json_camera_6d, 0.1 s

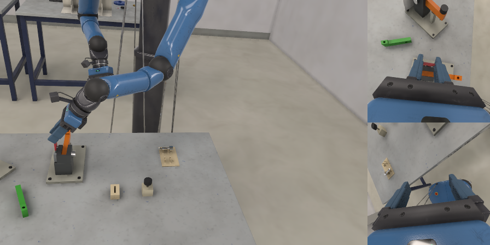R -343 -111 1360, 11 99 1, -96 10 28, 94. L -429 43 1054, -71 65 29, -19 -56 81, 29. Base. Camera 827, 13 -83 -54
{"right": {"position": [-0.343, -0.111, 1.360], "rotation": [-0.274, 0.043, -0.961, -0.956, 0.097, 0.277], "gripper": 0.094}, "left": {"position": [-0.429, 0.043, 1.054], "rotation": [-0.681, -0.518, -0.518, -0.187, -0.561, 0.806], "gripper": 0.029}, "base": [0.000, 0.000, 0.000]}

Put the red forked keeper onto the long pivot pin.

{"right": {"position": [-0.343, -0.111, 1.360], "rotation": [-0.274, 0.043, -0.961, -0.956, 0.097, 0.277], "gripper": 0.094}, "left": {"position": [-0.429, 0.045, 1.055], "rotation": [-0.681, -0.518, -0.518, -0.187, -0.561, 0.806], "gripper": 0.000}, "base": [0.000, 0.000, 0.000]}
